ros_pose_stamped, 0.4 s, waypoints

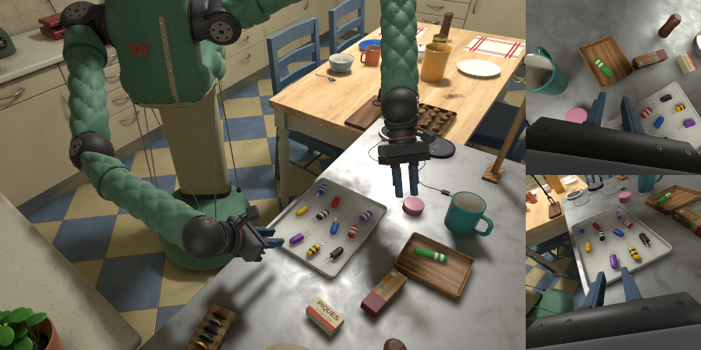R 800 419 925, -47 67 -57, 82 57 -1, 28. L 715 746 989, 57 9 -82, 20 -98 3, 28. Camera 1370 444 1615, -76 -6 -65, -3 100 -6
right_pose: {position: {x: 0.8004, y: 0.4190, z: 0.9253}, orientation: {x: -0.413, y: -0.785, z: -0.212, w: 0.410}}
right_gripper: {position: 0.0280}
left_pose: {position: {x: 0.7154, y: 0.7456, z: 0.9888}, orientation: {x: -0.949, y: -0.099, z: -0.300, w: 0.014}}
left_gripper: {position: 0.0280}

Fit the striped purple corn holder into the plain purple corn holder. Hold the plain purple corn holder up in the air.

right_pose: {position: {x: 0.8006, y: 0.4193, z: 0.9255}, orientation: {x: -0.413, y: -0.785, z: -0.212, w: 0.410}}
left_pose: {position: {x: 0.6754, y: 0.7347, z: 0.9872}, orientation: {x: -0.944, y: 0.118, z: -0.305, w: -0.048}}
